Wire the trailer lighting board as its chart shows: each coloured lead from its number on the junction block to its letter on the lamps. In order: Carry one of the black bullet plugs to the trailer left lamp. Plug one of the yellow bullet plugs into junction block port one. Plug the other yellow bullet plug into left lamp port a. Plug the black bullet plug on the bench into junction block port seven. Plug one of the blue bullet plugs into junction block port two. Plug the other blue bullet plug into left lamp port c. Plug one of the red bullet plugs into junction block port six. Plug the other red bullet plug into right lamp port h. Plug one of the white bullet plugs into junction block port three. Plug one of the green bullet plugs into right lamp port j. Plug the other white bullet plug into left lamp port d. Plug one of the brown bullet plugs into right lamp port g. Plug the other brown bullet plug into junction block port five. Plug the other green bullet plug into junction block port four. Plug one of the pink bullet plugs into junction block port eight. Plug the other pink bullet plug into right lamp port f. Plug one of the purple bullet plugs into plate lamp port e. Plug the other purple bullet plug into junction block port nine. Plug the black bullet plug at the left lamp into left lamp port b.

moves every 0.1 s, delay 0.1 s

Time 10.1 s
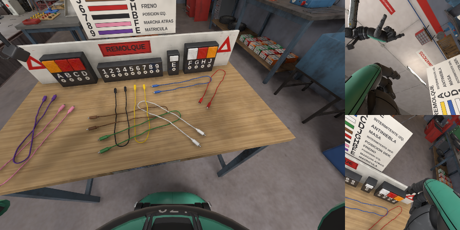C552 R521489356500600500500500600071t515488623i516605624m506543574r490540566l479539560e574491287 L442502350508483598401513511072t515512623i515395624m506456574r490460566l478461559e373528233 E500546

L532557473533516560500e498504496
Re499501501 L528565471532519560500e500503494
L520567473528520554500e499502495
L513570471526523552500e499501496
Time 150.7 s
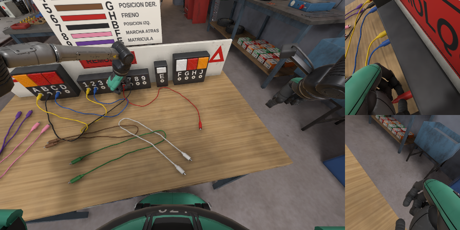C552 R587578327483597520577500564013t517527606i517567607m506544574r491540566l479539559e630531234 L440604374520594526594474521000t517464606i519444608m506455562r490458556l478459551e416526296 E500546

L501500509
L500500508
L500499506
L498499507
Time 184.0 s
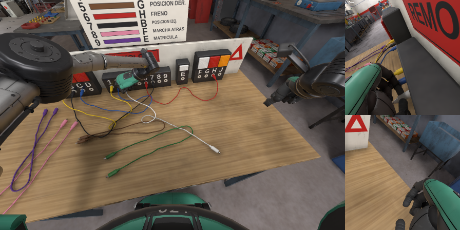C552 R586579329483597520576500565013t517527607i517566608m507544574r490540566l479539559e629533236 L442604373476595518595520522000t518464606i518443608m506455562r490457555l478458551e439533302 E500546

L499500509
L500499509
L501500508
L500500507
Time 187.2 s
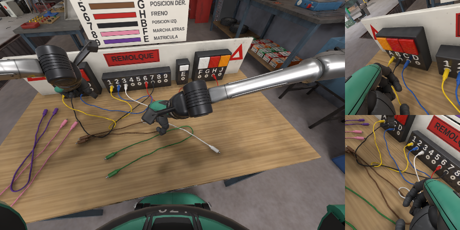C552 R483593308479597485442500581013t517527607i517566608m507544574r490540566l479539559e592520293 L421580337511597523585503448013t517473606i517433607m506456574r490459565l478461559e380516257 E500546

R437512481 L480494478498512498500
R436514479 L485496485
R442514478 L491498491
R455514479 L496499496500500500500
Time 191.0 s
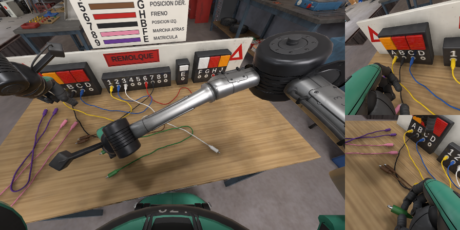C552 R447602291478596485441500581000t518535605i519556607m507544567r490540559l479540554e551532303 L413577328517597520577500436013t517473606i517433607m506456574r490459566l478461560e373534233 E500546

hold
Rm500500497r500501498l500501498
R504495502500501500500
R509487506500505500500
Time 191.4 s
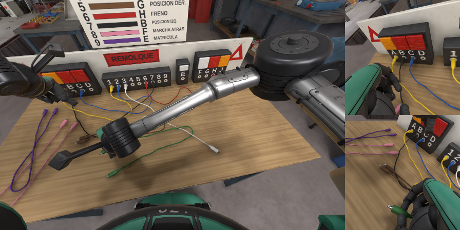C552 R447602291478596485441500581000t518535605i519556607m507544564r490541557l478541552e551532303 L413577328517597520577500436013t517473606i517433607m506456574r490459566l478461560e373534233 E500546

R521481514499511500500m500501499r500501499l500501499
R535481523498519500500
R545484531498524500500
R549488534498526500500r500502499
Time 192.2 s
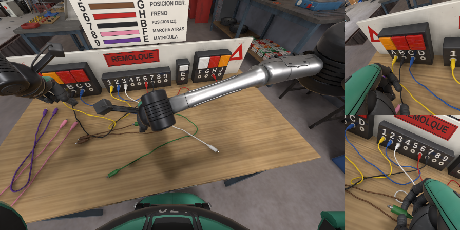C552 R478591313471596495496504600000t518535606i519556608m507545563r490544556l478542551e577526300 L413577328517597520577500436013t517473606i517433607m506456574r490459566l478461560e373535233 E500546

R550498534498526501500
R550498535498526501500
R550499535499526501500
R550499534499526501500
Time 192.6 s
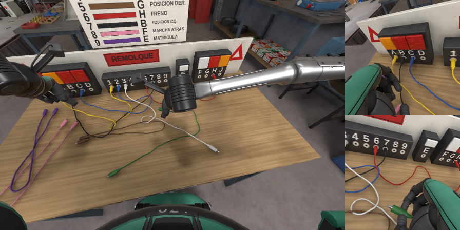C552 R496591326469595502527507596000t518535606i519556608m507545563r490544556l478542551e586526296 L413577328517597520577500436013t517473606i517433607m506456574r490459566l478461560e373535233 E500546

R549500534499525501500e522499488
R549501535499525502500e518499489
R549501535499525502500
R549502534499524502500
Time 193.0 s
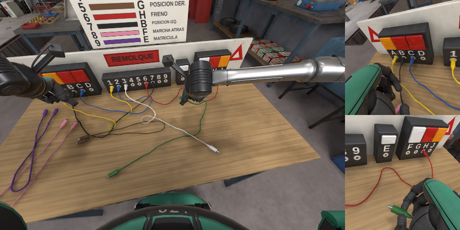C552 R515591340469594511558510581000t518535606i519556608m507545563r490544556l478542551e595527291 L413577328517597520577500436013t517473606i517433607m506456574r490459566l478461560e373534233 E500546

R548502534500523501500
R548503534500523501500
R548504535500522501500
R548504535500521502500
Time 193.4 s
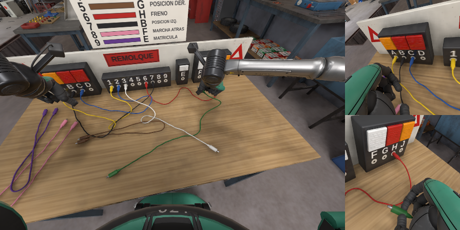C552 R535592354472594520581512558000t518535606i519556608m507545563r490544556l478542551e600528288 L413577328517597520577500436013t517473606i517433607m506456574r490459566l478461560e373534233 E500546

R547505535500520502500
R546506535501520502500
R546508536501518501500
R546509536501515501500
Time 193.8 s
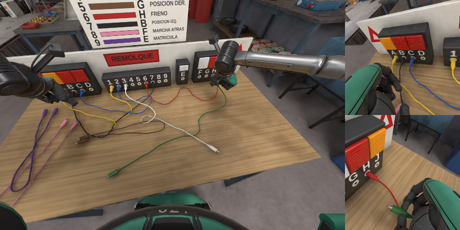C552 R554595369475593527593515534000t518535606i519556608m507545563r490544556l478542551e601530287 L413577328517597520577500436013t517473606i517433607m506456574r490459566l478461560e373534233 E500546

R541511533500510500500
R532511528501505500500
R521510520501502500500
R511509513
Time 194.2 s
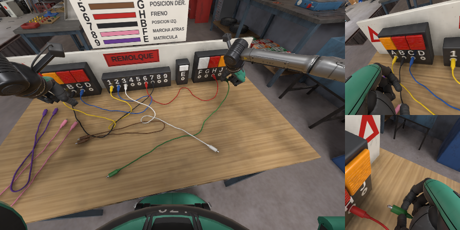C552 R570600382478593530596515522000t518535605i519556608m507545563r490544556l478542551e598534290 L413577328516597520577500436013t517473606i517433607m506456574r490459566l478461560e373534233 E500546

R504506507
hold
hold
hold
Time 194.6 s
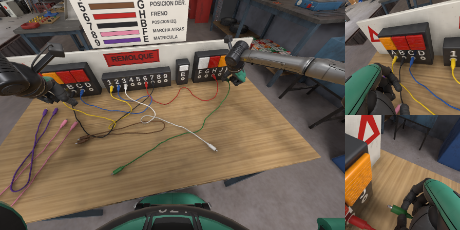C552 R571601384479593531596515522000t518535605i519556608m507545563r490544556l478542551e597535290 L413577328517597520577500436013t517473606i517433607m506456574r490459566l478461560e373534233 E500546

hold
R499503507497501499500
R497507515494501499500
R495510520492502499500
R495510520493502499500
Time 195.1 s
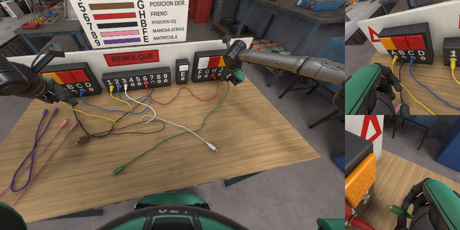C552 R570603388480594526597515520000t518535605i519556608m507545563r490544556l478542551e589536295 L413577328516597520577500436013t517473606i517433607m506456574r490459566l478461560e373534234 E500546

R496507517494502499500
R497504513496501499500
R498501510
R499501507
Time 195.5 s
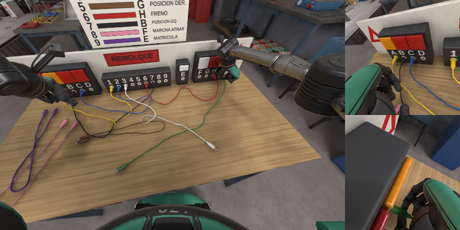C552 R569606393481596519597516516000t518535606i519556608m507545563r490544556l478542551e578539299 L413577328516597520577500436013t517473606i517433607m506456574r490459566l478461560e373534233 E500546

R499500506
R499499506
R498499507
R499499507
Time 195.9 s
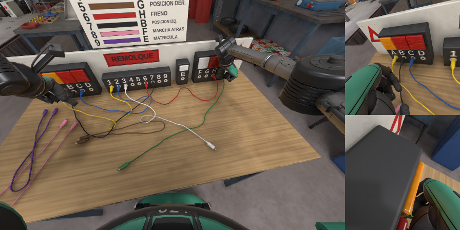C552 R569606396482596519597515516000t518535605i519556608m507545563r490544556l478542551e572540301 L413577328516597520577500436013t517473606i517433607m506456574r490459566l478461560e373534233 E500546

hold
R499500504
hold
Ri504480485
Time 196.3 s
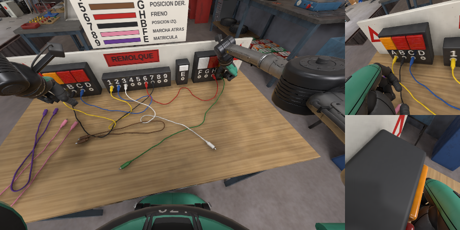C552 R569606398482596519598515516000t516535605i519556608m507545563r490544556l478542551e569540302 L413577328516596520577500436013t517473606i517433607m506456574r490459566l478461560e373535234 E500546

hold
R498499504
R497499507
R497500508
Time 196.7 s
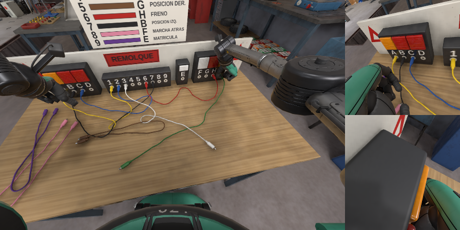C552 R569606398482596519598515516000t516536605i519556608m507545563r490544556l478542551e567541302 L413577329516597520577500436013t517473606i517433607m506456574r490459566l478461560e372535234 E500546

R498500508
R499500507
hold
R498500506
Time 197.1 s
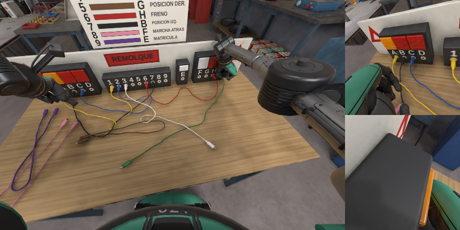C552 R569606400482596519598515516000t515536605i519556608m507545563r490544556l478542551e561542303 L413577329516596521577501436013t517473606i517433607m506456574r490459566l478461560e373535234 E500546

R496500506e479502500
R495500505e480502500
Re495499500
hold
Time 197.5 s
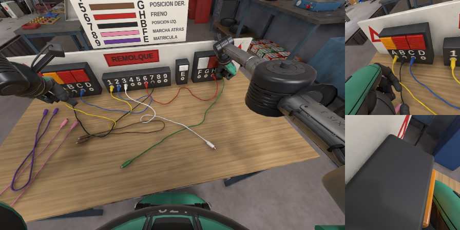C552 R568606401482596519598515516000t513536605i519556608m507545563r490544556l478542551e554543303 L413577329516596521577501436013t517473606i517433607m506456574r490459566l478461560e372535234 E500546

hold
R496500505
hold
hold
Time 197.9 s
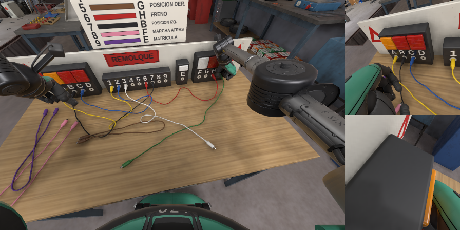C552 R568606401482596520598515515000t513536605i519556608m507545563r490544556l478542551e555543303 L413577329516596521577501436013t517473606i517433607m506456574r490459566l478461560e372535234 E500546

hold
R497499503e520494500 L507502502499507500500
R497500499t506515492i503485490e538490499 L515504500499516500500
R498500498t502505498i501494497e532491498 L526505498500527499500e500506488
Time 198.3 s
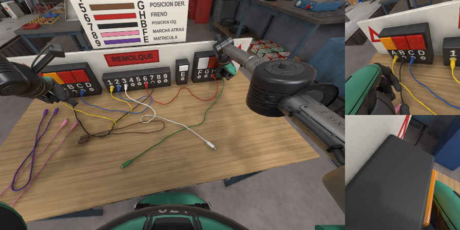C552 R568606401482596520598515516000t513536605i519556608m507545563r490544556l478542551e557543303 L414577329517597520575500434013t517473606i517433607m506456574r490459566l478461560e373535234 E500546

R497500498t499499500i501500500e512495498 L534505496500534499500e500502488
R497498499t499499500i500501500 L539506493500537500500
R498496498t499498500i500501499 L542506493500539500500
R501491496t499497500i499501499 L546507492500539499500
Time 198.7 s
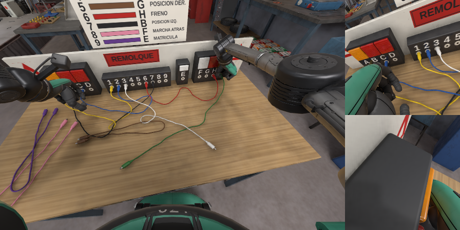C552 R568605399482596520598515516002t513535605i519559609m507545563r490544556l478542551e567539302 L429579325524597509536500407013t517473606i517433607m506456574r490459566l478461560e373536230 E500546

R504485493t500496500i500502499 L549507491500539499500
R505481487500499500500t500498500 L553507490500539499500
R506480479500497500500t502498500i500504500m500499504r500499502l500499501 L556507490500538499500
R508478469501494499500t503496501i499506500m500498507r500498506l500500503 L557507490500535499500
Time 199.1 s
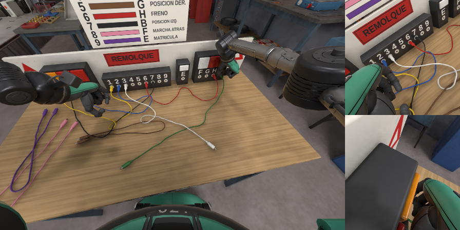C552 R569600395482596520597515517007t513531605i519561608m507545563r490544556l478542551e579533299 L448582321525597496483500401013t517473606i517433607m506456574r490459566l478461560e373531239 E500546

R511477460501492498500t504496501i499505500m500499509r500498504l500499504 L556507490500532499500
R513478451501489497500r500498507l501497504 L558508488500529499500
R514480446501487497500m499500505l501498505 L561510488500526499500
R514481443501486497500r500499505 L563510487500521499500e528483556
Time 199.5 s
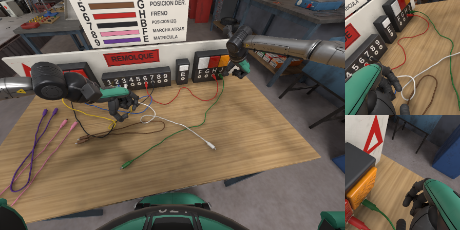C552 R573592381483596520596512527012t516527606i518567608m507543571r490541561l478540555e597527290 L468585317522597487447500415013t517473606i517433607m506456574r490459566l478461560e377526253 E500546

R515483443502485497500 L563510488500515500500
R516485442502485496500l500500502 L563510487500508500500
R516487442502485496500 L563511487
R516488442502485497500 L563512487501501499500
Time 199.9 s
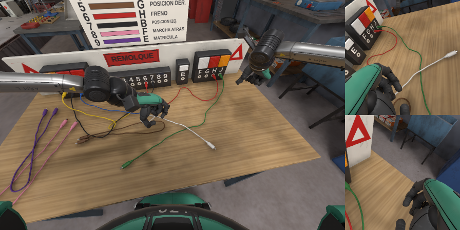C552 R578585359483597520589506546013t517527606i518567608m506543574r490540566l479539559e616524271 L492589312518597482430499429013t517473606i517433607m506456574r490459566l478461560e390520275 E500546

R515489442502485498500 L563512487
R514490449502488498500 L562513487e555511538
R511492459501492498500 L562515487e557514533
R508495472500496499500 L554515489e552516525
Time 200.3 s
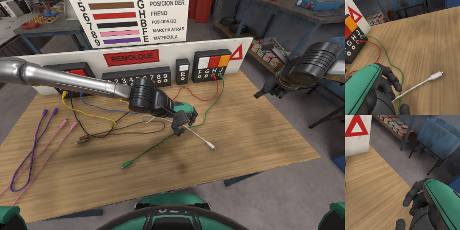C552 R584581337483596521579501562013t517527606i518567608m506543574r490540566l478539560e628529246 L517594307518597481428500430013t517473606i517433607m506456574r490459566l478461560e409523292 E500546

R505498481 L543515491e542516517
R502499490 L528512495
L516510497
L507507499
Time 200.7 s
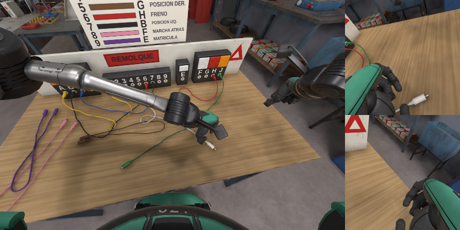C552 R587579328483596520577500564013t517527606i518567608m506543574r490540566l478539560e629533235 L535600303518597481428500430013t517473606i517433607m506456574r490459566l478461560e426528300 E500546

hold
hold
hold
L500513497500501500500
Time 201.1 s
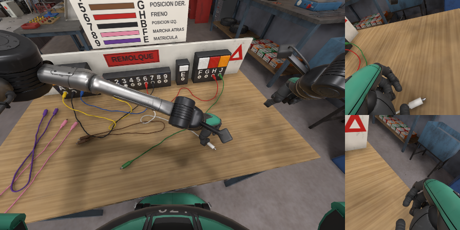C552 R587579328483597520577500564013t517527606i518567608m506543574r490540566l478539560e629533235 L537602303518597482429500430013t517473606i517433607m506456574r490459566l478461560e429530300 E500546

L500525494500502500500
L501528494
L501520497
L501512499
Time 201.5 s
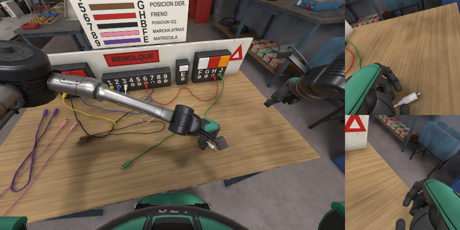C552 R587579328483597520577500564013t517527606i518567608m506543574r490540566l478539560e629533235 L537611302518597481428500431013t517473606i517433607m506456574r490459566l478461560e430536300 E500546

L500508500
hold
hold
hold
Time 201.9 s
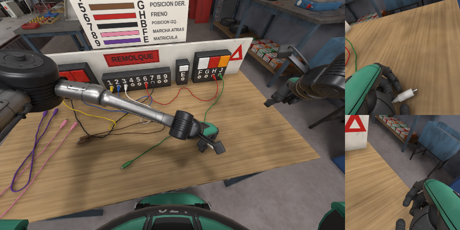C552 R587579328483597520577500564013t517527606i518567608m506543574r490540566l478539560e629533235 L537613301518597481428500431013t517473606i517433607m506456574r490459566l478461560e430538300 E500546

Lt500495500i500504500
hold
Li500505500
Li500505500
hold
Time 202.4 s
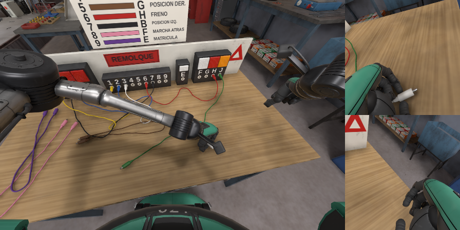C552 R587579328483597520577500564013t517527606i518567608m506543574r490540566l478539560e630533235 L537613301518597481428500431007t517468606i518438608m506456574r490459566l478461560e430538300 E500546

Lt500499500i500505500
Lt500498500i500505500
Lt500497500
Lt501497499i501503499
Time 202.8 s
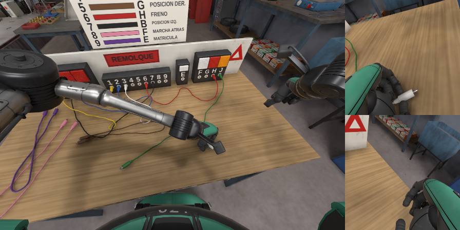C552 R587579328483597520577500564013t517527606i518567608m506543574r490540566l478539560e629533235 L537613302518597481428500431003t517467606i518442608m507456574r490459566l478461560e430538300 E500546

Lt501489494i502510493m500500498r500500498l501500498
Lt503482489i504517488m500500497r500500497
L500497500t502480488i504518487m500500497l501500497
L499493500t503480489i504519488m500500497r500500497l501500497
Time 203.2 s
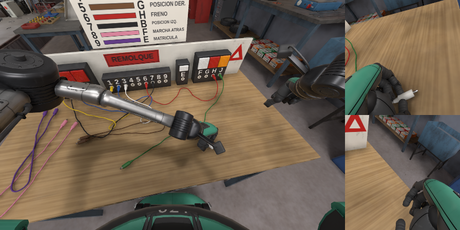C552 R587579328483597520577500564013t517527606i518567608m506543574r490540566l478539560e629533235 L537613301518597481428500431000t518465605i519444607m507456571r490460563l479461558e430538300 E500546

L499489501m500500497r500500497
L498486502t502484492i503516491m500500497l501500498
L498481502t501488494i502512493m500500497r500500497l500500498
L498478502t501491496i501509495m500500497l500500498
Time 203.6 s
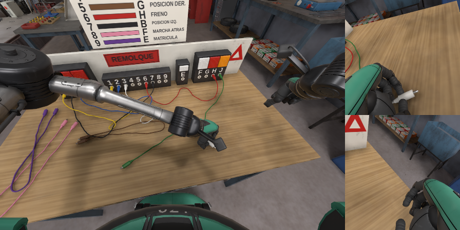C552 R587579328483597520577500564013t517527606i518567608m506543574r490540566l478539560e629533235 L536609302518597482428500431000t517465606i519444607m507456568r490460561l480461555e429536300 E500546

L498477502i501509495m500500497r500499497l500500498
L499482502m500500497l500499498
L499490501
L500497500m500499498r499499498
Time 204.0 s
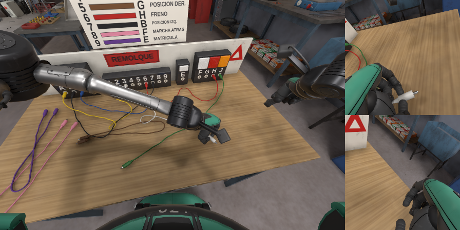C552 R587579328483597520577500564013t517527606i518567608m506543574r490540566l478539560e629533235 L536601303518597482428500431000t517465606i519444608m507456564r491459558l479460552e427530300 E500546

hold
Lr499499499l500499499
L499498500
L493491502500496499500
L484483505500489499500
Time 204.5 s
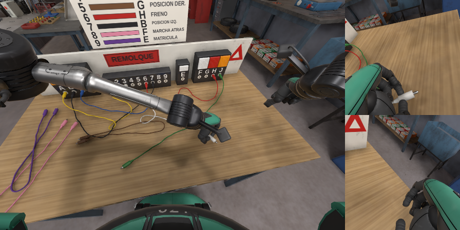C552 R587580328483597520577500564013t517527606i518567608m506543574r490540566l478539560e629533235 L535600303518597482429500430001t517465606i519444608m507455563r490458556l478459551e426529300 E500546

R500499500 L468480510500478499500
L455481514501470499500t502489494i502510494r500499500l500499500e464495486
L447486516501465498500t503487493i503512493e461498483
L446489517501464498500t503485491i503514491e465500483
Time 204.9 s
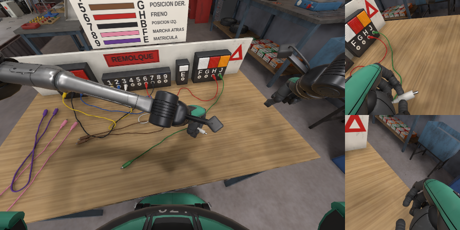C552 R587579328483597520577500564013t517527606i518567608m506543574r490540566l478539560e630533235 L520593308526596491458502409001t517465606i519444608m507455563r490457556l478458551e413527294 E500546

L445493517501463499500t503483490i503515490e470502483
L445494518501463499500t503481488i504517488e473502483
L445495518502463500500t503479487i504519487e478501485
R500501499 L445498517502464500500e481503486
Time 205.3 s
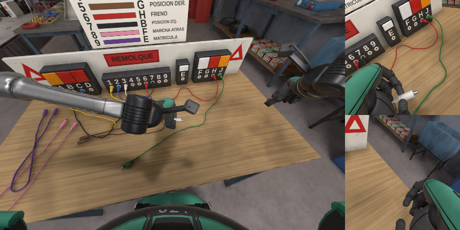C552 R587579328483597520577500564013t517527606i518567608m506543574r490540566l478539560e629533235 L501590315530595504501504400000t517465606i519444607m507455563r490457556l478458551e404528289 E500546

L445498518502464500500e484502487
L444499518502463500500
L443501519502463501500
L443501519502463501500
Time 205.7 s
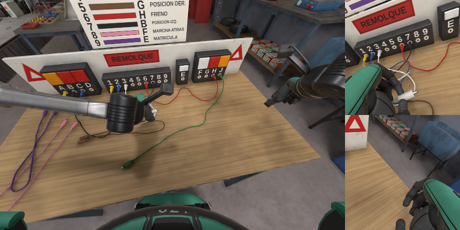C552 R587579328483597520577500564013t517527606i518567608m506543574r490540566l478539560e630533235 L476589324523595522554506416000t517465606i519444608m507455563r490457556l478458551e395529282 E500546

L443502520501463501500
L443502520501463502500
L443503521502464502500
L443504521502465502500
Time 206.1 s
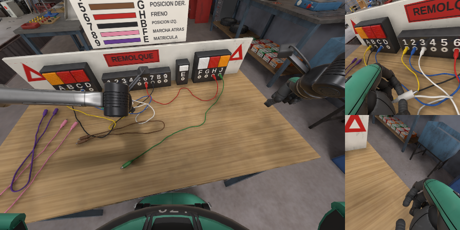C552 R587579328483597520577500564013t517527606i518567608m506543574r490540566l478539560e630533235 L453590332509594532587508452000t517465606i519444608m507455563r490457556l478458551e392531279 E500546

L443505521501467502500
L443505521501468502500e498501498
L444506522501470502500
L445507522501471502500
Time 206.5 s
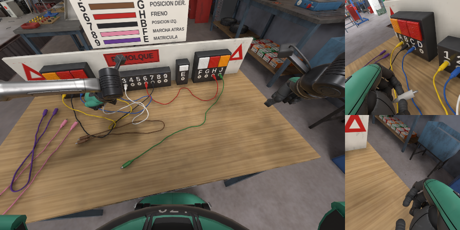C552 R587579328483597520577500564013t517527606i518567608m506543574r490540566l478539560e630533235 L430592341493594534599510494000t517465606i519444608m507455563r490457556l478458551e390532277 E500546

L445509523501475502500
L447511523501480502500
L455512520501487502500
L466511516500494501500
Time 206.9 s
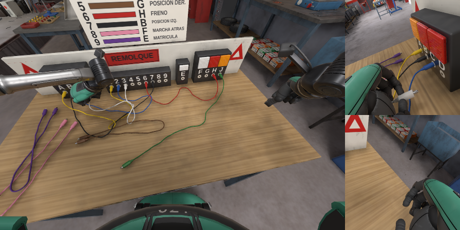C552 R587579328483597520577500564013t517527606i518567608m506543574r490540566l478539560e630533235 L410595349482593531597511522000t517465606i519444608m507455563r490457556l478458551e390533277 E500546

L480510511
L489508507
L497505503
Lt503484491i503516490m500500499r500499499l500500499
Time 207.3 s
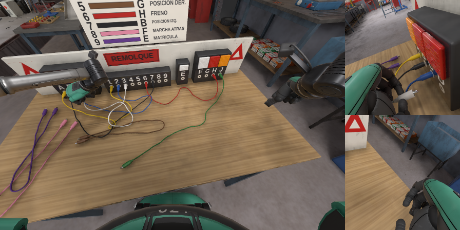C552 R587579328483597520577500564013t517527606i518567608m506543574r490540566l478539560e630533235 L403599353481593530596512524000t517465606i519444608m507455563r490457556l478458551e391535277 E500546

Lt503488493i502512493m500499498r500499498
L500500500t502491495i501509495m500499499
Li501509495
Lm500500501r500500501
